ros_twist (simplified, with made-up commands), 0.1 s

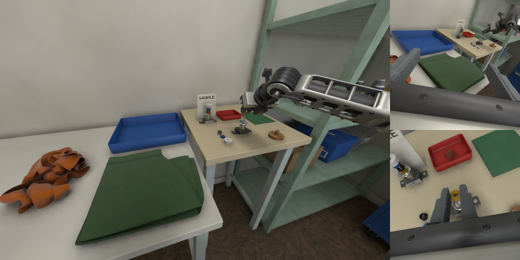R 524 -416 108, 74 -22 -63, -28 -96 0, 17. L 290 257 183, 64 -76 -7, -76 -65 2, 110. Base. Camera 125 -33 299, 81 -32 -49, -36 -93 0

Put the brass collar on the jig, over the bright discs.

right_twist: {linear: {x: 0.000, y: 0.000, z: 0.000}, angular: {x: 0.00, y: 0.00, z: 0.00}}
right_gripper: {position: 0.000}
left_twist: {linear: {x: 0.000, y: 0.000, z: 0.000}, angular: {x: 0.00, y: 0.00, z: 0.00}}
left_gripper: {position: 0.110}
cmd_vel: {linear: {x: 0.000, y: 0.000}, angular: {z: 0.00}}
